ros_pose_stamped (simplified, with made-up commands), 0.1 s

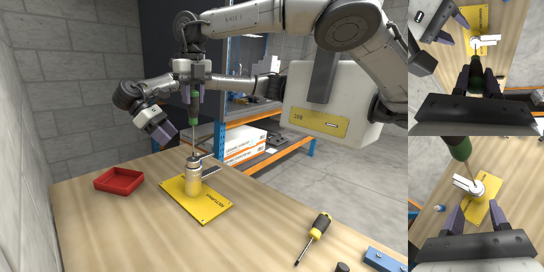R 588 -184 209, -50 50 -71, 70 71 0, 52. L 529 -133 329, 0 2 -100, -99 12 0, 28. Base. Camera 804 343 426, -52 -78 -36, -84 55 2
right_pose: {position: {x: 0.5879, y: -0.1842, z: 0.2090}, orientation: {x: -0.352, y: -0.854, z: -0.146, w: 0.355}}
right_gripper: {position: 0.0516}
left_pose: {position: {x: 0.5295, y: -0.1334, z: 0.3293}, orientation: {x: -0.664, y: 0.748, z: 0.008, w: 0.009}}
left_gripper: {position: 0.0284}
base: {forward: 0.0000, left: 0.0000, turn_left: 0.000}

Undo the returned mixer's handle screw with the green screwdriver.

right_pose: {position: {x: 0.5876, y: -0.1840, z: 0.2087}, orientation: {x: -0.352, y: -0.854, z: -0.146, w: 0.355}}
left_pose: {position: {x: 0.5272, y: -0.1311, z: 0.3293}, orientation: {x: -0.463, y: 0.886, z: 0.006, w: 0.011}}
left_gripper: {position: 0.0001}
base: {forward: -0.0001, left: 0.0001, turn_left: 0.000}
